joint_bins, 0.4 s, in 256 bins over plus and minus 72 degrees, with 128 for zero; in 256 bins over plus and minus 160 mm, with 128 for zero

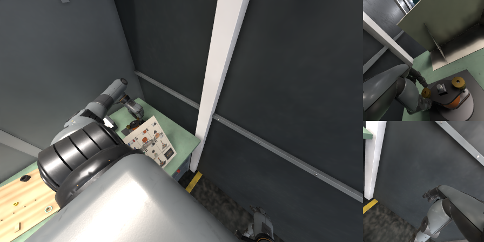R joints -47 17 -28 123 -22 -39 30, 293 -197 834, 1 1 -100, 100 0 1, 96, tips 17 -13 122, 29 106 123, 6 107 125, -18 107 121. L joints -3 60 14 56 98 -94 -111, 327 619 903, 3 -5 -100, -31 95 -6, 16, tips 16 -24 124, 25 -68 125, 6 -44 75, -13 -40 66. Torso joints 795. Base. Head 40 52. Camera 108 49 1543, 48 40 -78, 64 -77 0

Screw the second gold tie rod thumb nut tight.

128 128 128 128 128 128 128 255 128 128 128 128 128 128 128 128 128 128 128 128 120 127 131 140 130 130 134 16 128 128 128 128 128 128 128 128 128 128 128 128 128 128 128 128 128 128
